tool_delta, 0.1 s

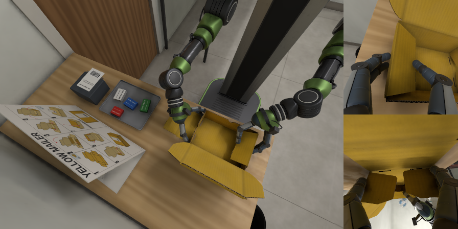R 78 645 225, 61 74 -30, 45 0 89, 126, tips 0 -82 140, 12 69 146, -12 79 142. L 262 621 144, -42 69 -59, -88 -16 44, 47, tips 0 34 145, 12 -29 147, -12 -32 147. Base. Camera 670, -4 91 41, 100 5 0

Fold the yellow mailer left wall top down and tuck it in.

R500502502500500500496t500518508i500493503m500484507 L489491510511501512485t500494499i500505500m500505499 B500500500
